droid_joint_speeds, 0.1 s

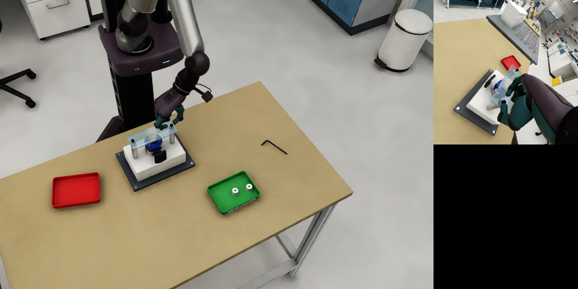R joints -38 26 -34 104 -28 56 104, 504 -33 157, 1 0 -100, 15 -99 0, 9, tips 18 30 107, 18 64 108, 6 44 74, -10 41 66, -22 39 59. Torso joints 671. Base. Camera 1347 -325 1255, -52 29 -80, 43 90 5

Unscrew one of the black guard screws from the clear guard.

[0.33, 0.63, -0.15, -0.90, 0.99, 1.32, 1.07, 0.90, 0.000, 0.000, 0.000, 0.000, 0.000, 0.000, 0.000, 0.000, 0.000, 0.000, 0.000, 0.000, 0.000, 0.000, 0.000, 0.000, 0.000, 0.000, 0.00]
